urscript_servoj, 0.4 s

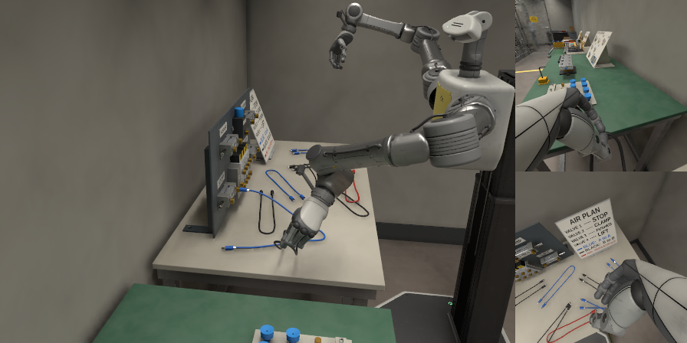R joints 78 111 -66 83 -54 91 -127, 465 -497 465, -13 74 -66, 60 -47 -64, 24, tips 15 30 134, 25 71 135, 6 70 135, -11 71 131. L joints 61 89 -77 111 -140 76 -27, 584 526 140, 56 0 -83, 0 -100 0, 0, tips 18 -40 123, 20 -58 124, 7 -49 68, -11 -47 60. Torso joints 703. Base. Camera 471 1555 759, 16 -91 -37, -99 -17 0
servoj([1.3576, 1.9438, -1.1537, 1.4524, -0.9350, 1.5808, -2.2194]) # right
rq_move(197) # right
set_thumb([0.015, 0.030, 0.134]) # right
set_index([0.025, 0.071, 0.135]) # right
set_middle([0.006, 0.070, 0.135]) # right
set_ring([-0.011, 0.071, 0.131]) # right
servoj([1.0682, 1.5569, -1.3420, 1.9346, -2.4401, 1.3194, -0.4644]) # left
rq_move(255) # left
set_thumb([0.018, -0.040, 0.123]) # left
set_index([0.020, -0.058, 0.124]) # left
set_middle([0.007, -0.049, 0.068]) # left
set_ring([-0.011, -0.047, 0.060]) # left
set_torso([0.703])
set_base([0.000, 0.000, 0.0000])

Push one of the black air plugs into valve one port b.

rq_move(196) # right
set_middle([0.006, 0.071, 0.135]) # right
servoj([1.0934, 1.6242, -1.3183, 1.9652, -2.3888, 1.3191, -0.5149]) # left
rq_move(254) # left
set_thumb([0.019, -0.050, 0.119]) # left
set_index([0.021, -0.049, 0.119]) # left
set_ring([-0.011, -0.046, 0.060]) # left
